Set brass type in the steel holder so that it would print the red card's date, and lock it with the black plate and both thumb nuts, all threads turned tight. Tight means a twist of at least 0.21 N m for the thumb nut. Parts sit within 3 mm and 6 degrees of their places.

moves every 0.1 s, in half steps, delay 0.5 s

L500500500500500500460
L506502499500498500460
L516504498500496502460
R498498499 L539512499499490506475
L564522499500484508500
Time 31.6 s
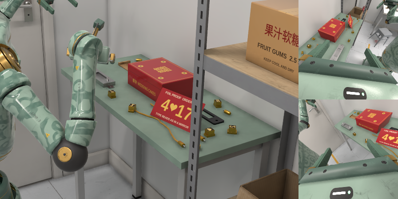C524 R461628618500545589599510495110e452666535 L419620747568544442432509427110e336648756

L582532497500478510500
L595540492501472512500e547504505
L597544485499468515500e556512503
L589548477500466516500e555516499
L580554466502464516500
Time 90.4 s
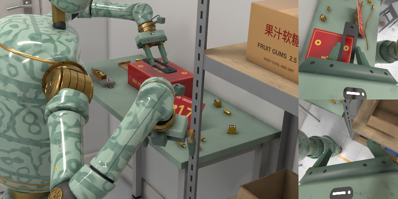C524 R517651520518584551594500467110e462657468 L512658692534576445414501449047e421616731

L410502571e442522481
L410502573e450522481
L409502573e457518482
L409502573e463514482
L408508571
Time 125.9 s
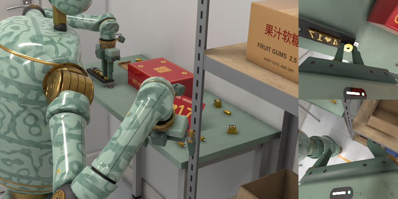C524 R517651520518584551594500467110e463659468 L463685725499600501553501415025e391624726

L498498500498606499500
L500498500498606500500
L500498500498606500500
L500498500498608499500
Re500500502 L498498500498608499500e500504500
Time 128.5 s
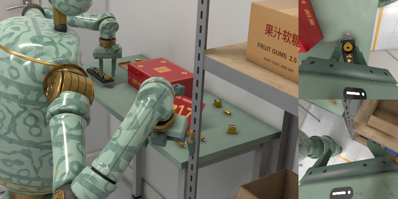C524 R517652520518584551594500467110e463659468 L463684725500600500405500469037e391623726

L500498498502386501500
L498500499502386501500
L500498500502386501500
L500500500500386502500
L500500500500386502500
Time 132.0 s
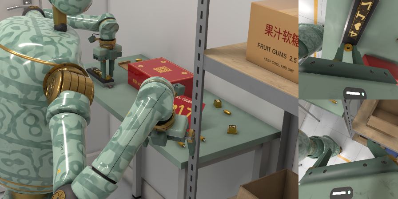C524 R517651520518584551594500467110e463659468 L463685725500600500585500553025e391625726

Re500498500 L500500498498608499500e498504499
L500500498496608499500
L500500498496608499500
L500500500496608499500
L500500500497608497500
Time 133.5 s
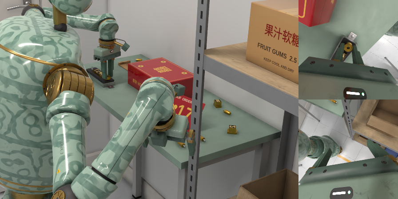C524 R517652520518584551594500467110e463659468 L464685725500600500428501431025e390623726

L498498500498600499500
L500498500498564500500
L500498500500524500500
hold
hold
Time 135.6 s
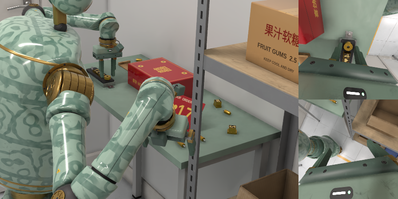C524 R517651520518584551594500467110e463658468 L463684725500600500413500450037e391623726

L500500500502386501500
L500500500502386500500
L498498499502388500500
L498498499500386502500
L500500500500386502500e500506502
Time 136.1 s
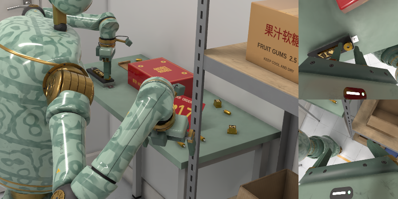C524 R517651520518584551594500467110e463658468 L463684725500600500500500400037e391624726

L500500500502386501500
L500498500502386501500
L500498500502386501500
L500500500500386502500
L500502500500386502500
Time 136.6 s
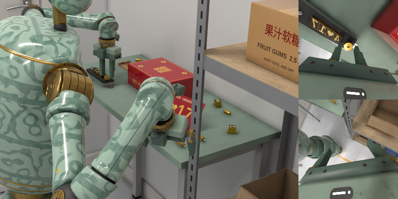C524 R517651520518584551594500467110e463658468 L463684725500600500586500449037e390624726

Re500500502 L500504500502386501500e500508500
L500504498502386501500
L500502498502386501500
L498502499500394502500
L500500500500432500500
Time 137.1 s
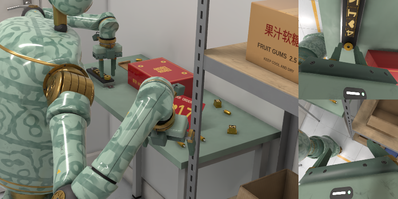C524 R517651520518584551594500467110e463659468 L463684725500600500592500540037e391624726

hold
L498500500500496500500
L498500500500500500463
hold
hold
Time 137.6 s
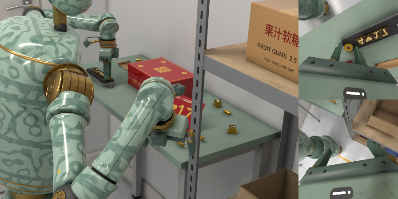C524 R517651520518584551594500467110e463659468 L463685725500600500513500599037e391625726

hold
L500500498500508500500
L500500498500546500500
L500500498498586499500
L500500498498606499500
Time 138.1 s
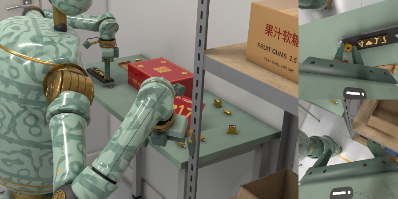C524 R517651520518584551594500467110e463659468 L463685725500600500492500600025e390625726

Re498500500 L500500498498610499500e500504500
L500500498498610499500
L500500498498612499500
L500500498498612499500
L500500498498610499500
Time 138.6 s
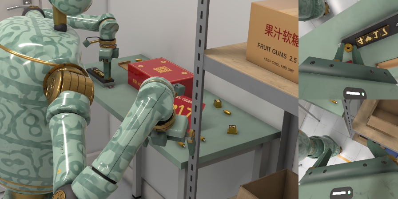C524 R517651520518584551594500467110e463659468 L463685725500600500523500597025e390625726

L500500498498610499500
L500500498498610499500
L500500498498610499500e500502502
Re497496497 L500500498498610499500
L500500498498610499500
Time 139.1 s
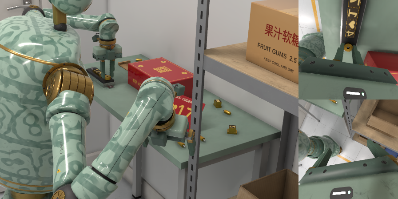C524 R517651520518584551594500467110e463659468 L463685725500600501595500532025e391625726

L498500499496610499500
L498500499496610499500
L498498499496610499500e496502501
L498498499498610499500
L498498499498610499500
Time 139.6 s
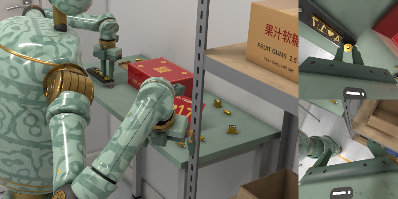C524 R517652520518584551594500467110e463658468 L464685725500600501584501446025e391624726

L498498500496610499500
L498498500496610499500
L498498500498610499500
Re500500502 L498498500498604500500e500504500
L498498500498566500500
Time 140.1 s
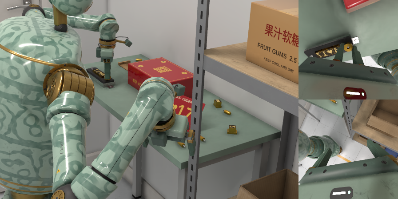C524 R517652520518584551594500467110e463658468 L464685725500600501489501401025e391624726

hold
L500498498500508500500
hold
L500498498500504500512
hold
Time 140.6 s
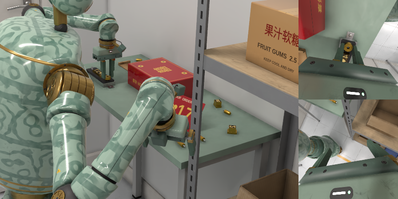C524 R517651520518584551594500467110e463658468 L464685725500600500411500454025e391623726

hold
L498500500
L498498500
L500486500
L502472500500500500513
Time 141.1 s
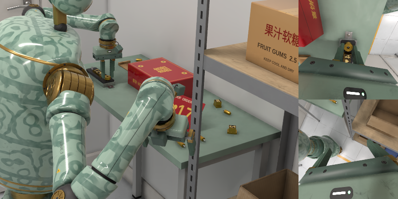C524 R517651520518584551594500467110e463658468 L463685725500600500407500463030e391624726

L505462503498496499500
L513454509495490497500
L525444519493480496500
L537438526488470495500
L542440531486466493500
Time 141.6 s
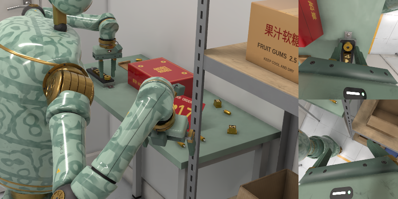C524 R517651520518584551594500467110e463658468 L463684725500600500406500465038e391624726

L543448535487466491500
L544458537489464490500
L546466536489464490500
L548476536489464490500
L548482538491464488500
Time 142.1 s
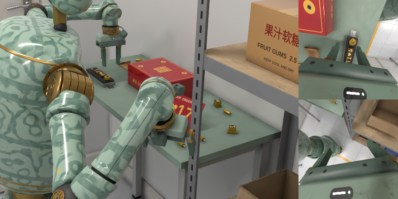C524 R517651520518584551594500467110e463658468 L467673727502600496411500455051e394623727

L551488541493464487500
L554492545492464485500
L556496544494466485500
L556500546494464485500
L556504546496464484500e528494504
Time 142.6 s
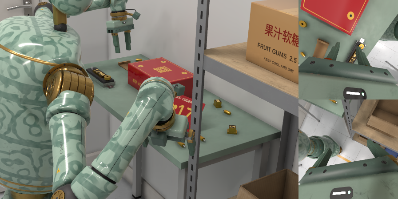C524 R517651520518584551594500467110e463658468 L481660737515598486432499427051e403622730

L556508544496464484500e527496502
L553510543498464484500
L549516540500464484500
L546522538500464484500
L544528539502464483500
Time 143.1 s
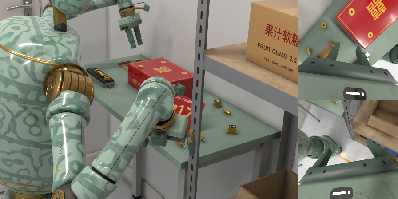C524 R517651520518584551594500467110e463658468 L495658748531594485459499409051e411622731

L546540538502464483500
L546550538505464485500
L541562535505466486500
L536568528505470486500
L521558518504480489500
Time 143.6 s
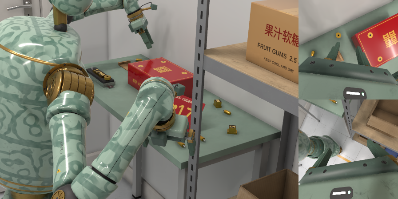C524 R517651520518584551594500467110e463658468 L509662759547588495490499400051e418623731

L508540508504488493500
L500520502503494497500
hold
hold
hold
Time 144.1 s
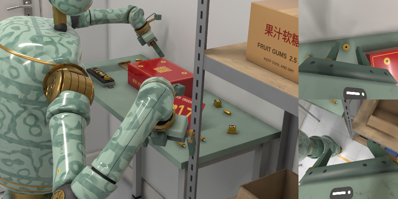C524 R517651520518584551594500467110e463658468 L520674768557582510519500402051e423628731

hold
L500506498500504500500
L499514496500508500500
L501528496500510500500
L501536498500508500500
L500534498
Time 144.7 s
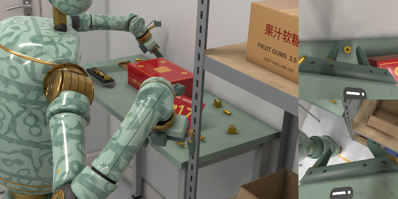C524 R517651520518584551594500467110e463658468 L522681769559579516526500404051e423630731

L500526498500502500500
L498512500
hold
L500498500
L500498498500500500460
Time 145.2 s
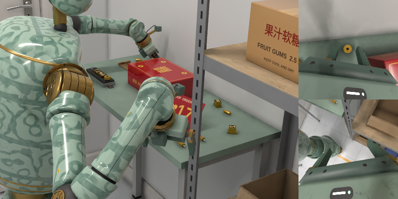C524 R517651520518584551594500467110e463658468 L523688768560579512520500402051e424632730

L500498498500500500460
L498500500500500500464
hold
hold
hold
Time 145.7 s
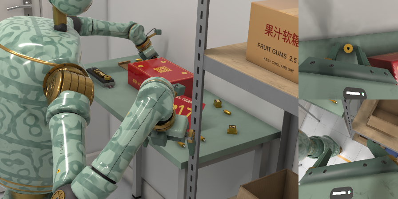C524 R517651520518584551594500467110e463658468 L523690768560579512520500402050e425634730

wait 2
L500488500
L498476499
L487464497
L468460493500502500500
L444454489500506498500
L421452486498506499500
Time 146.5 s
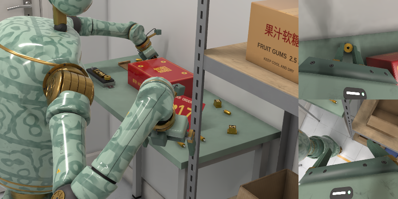C524 R517651520518584551594500467110e463658468 L523690768560579512520500402025e425634730

L404458484498508500500
L397470481500508500500
L393480480500508500500
L391488481498508500500
L391494481498508500500
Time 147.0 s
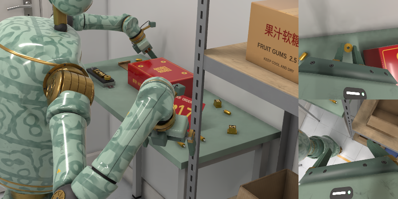C524 R517651520518584551594500467110e463658468 L514680767561579511518500402025e417629731

L391496481498506500500e412476459
L391500481498506500500
L388502479498508500500
L390504479500508500500
L391502481500508500500
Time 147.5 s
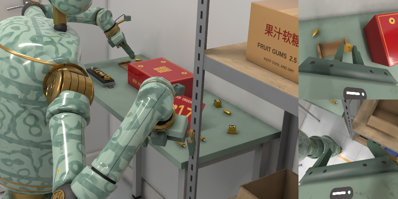C524 R517651520518584551594500467110e463658468 L489675763561579508512501401025e391621726

L397502481498508500500
L406506484498506500500e449504449
L434514489500504500500e467510465
L464520494500504500500
L485514497
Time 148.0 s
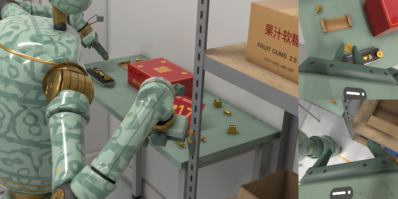C524 R517652520518584551594500467110e463658468 L458675758562579504505501400025e369615714

hold
hold
hold
hold
L506502501
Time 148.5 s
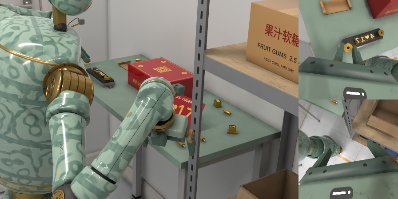C524 R517651520518584551594500467110e463658468 L441678755562579501501500400025e358616704

L515504501
L524506498
L528508497
L520510499
L510510500
L502508501
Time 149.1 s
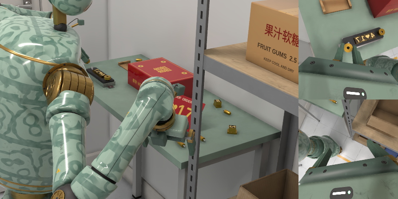C524 R517651520518584551594500467110e463658468 L441679755562579501501500400025e358616704

L500506500
L500508500
L500510498
L498510500
L500508500
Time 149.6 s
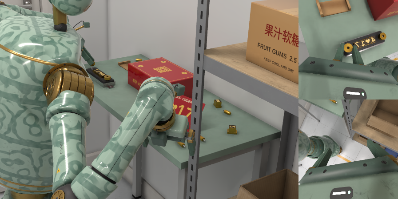C524 R517651520518584551594500467110e463658468 L446681755562579500501500400025e361616707

L500504500
hold
hold
L500502500500500500512
hold
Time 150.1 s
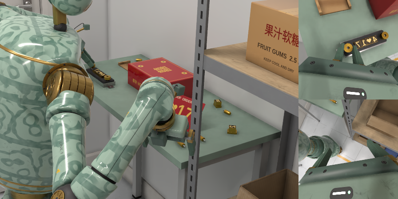C524 R517651520518584551594500467110e463658468 L446683755562579500501500400025e362617707

hold
hold
L500496500500498502500
L500492500499496506500
L498492500499492515500
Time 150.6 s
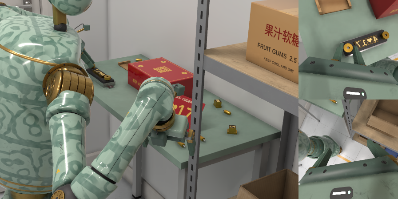C524 R517651520518584551594500467110e463658468 L446684755562579500501500400037e362617708

L498496500499486523500
L500498500498480527500
L500498500497480530500e529468520
L500498500495480530500
L498500500493480530500
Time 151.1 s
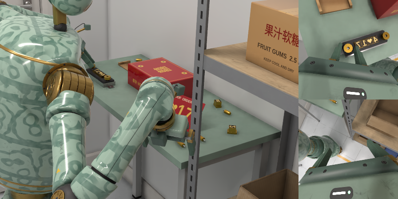C524 R517651520518584551594500467110e463658468 L446684755560580501502500400037e362616708

L500500500493480530500
L500500500490480529500
L500500498490480529500
L500500498490480529500
L500500498490482525500
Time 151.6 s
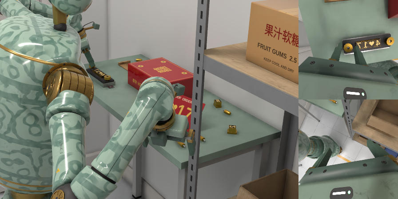C524 R517651520518584551594500467110e463658468 L446683755536593507520500402037e369607712

L500500498491486521500
L500500500493468514500e520518514
L500498500497432505500
L500498500500406500500
L498498499500398500500
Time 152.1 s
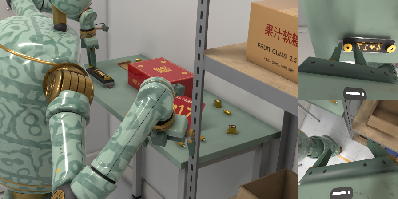C524 R517651520518584551594500467110e463658468 L446684755508600503538500407037e380605719

L498500499500394502500
L500500500500394502500e496510501
L500500500502394500500
L500500500502396500500
L498500499500396502500
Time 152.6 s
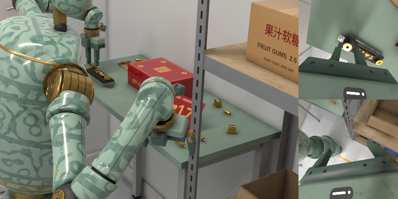C524 R517651520518584551594500467110e463658468 L446684755500600500580500440037e384608722

L500500500500396500500
L500500500502418500500
L500498500500458500500
hold
L500500500500500500500
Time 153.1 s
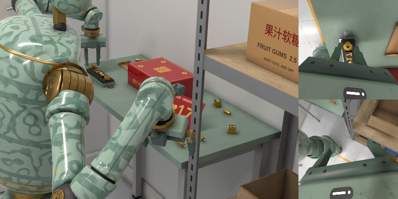C524 R517651520518584551594500467110e463658468 L446684755500600500595500532037e383609722

hold
hold
hold
L496506499
L494510499500500500463e496508499
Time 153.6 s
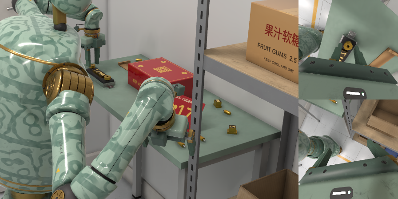C524 R517651520518584551594500467110e463658468 L446684755500600499570500571037e383610722

L496508501
hold
hold
L498504499500508500500
L498504499500544500500
L498504500498582500500
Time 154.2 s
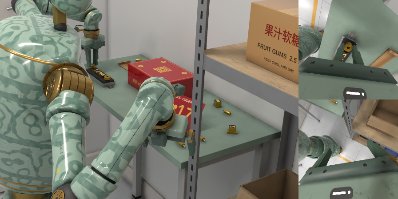C524 R517652520518584551594500467110e463658468 L445685755500600500570500571025e383610722

L498504500498602500500
L498504500500608500500
L498504500500608500500e500498500
L498504500498608500500
L498504500498608500500
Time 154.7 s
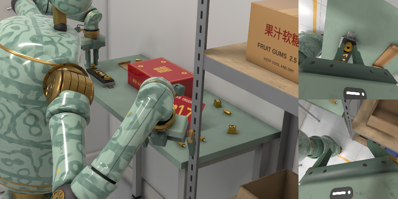C524 R517651520518584551594500467110e463658468 L445685755500600500583500555025e383610722

L498504500500608500500
L498504500500608500500
L498504500498608500500e502502501
L500504500498608500500
L500504500498608500500
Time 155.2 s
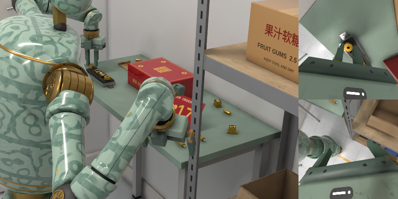C524 R517651520518584551594500467110e463658468 L445685755500600500593500463025e383609722

L500504500498610500500
L500504500498608500500
L500504500498608500500
L500504500498608500500e500502500
L500504500498608500500
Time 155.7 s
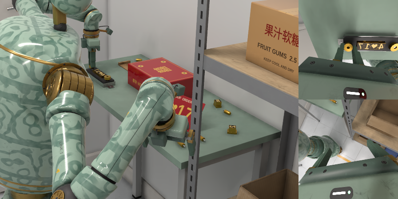C524 R517651520518584551594500467110e463658468 L445685755500600500522500402025e384608722

L500504500498608500500
L500502500498608500500
L500502500498608500500
L500502500499608502500e502500501
L500502500499602502500
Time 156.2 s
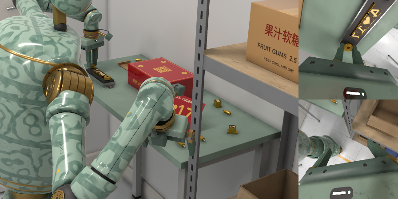C524 R517652520518584551594500467110e463658468 L445685755500600501431501428025e385606722

L500502500498564500500
L500502500500524500500
hold
hold
L498502500500490500512
